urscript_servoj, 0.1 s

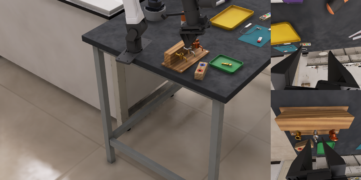R joints 5 -11 124 53 91 5, 297 -278 77, 25 0 -97, 0 100 0, 32. L joints -4 -24 125 47 80 -34, 324 312 131, 53 -14 -83, 49 86 17, 75. Camera 914 -1673 986, -43 68 -59, 87 50 -5
servoj([0.0882, -0.1870, 2.1558, 0.9247, 1.5883, 0.0894]) # right
rq_move(146) # right
servoj([-0.0682, -0.4188, 2.1784, 0.8226, 1.3945, -0.5851]) # left
rq_move(0) # left

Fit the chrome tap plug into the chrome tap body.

servoj([0.0882, -0.2214, 2.1077, 1.0097, 1.5883, 0.0894]) # right
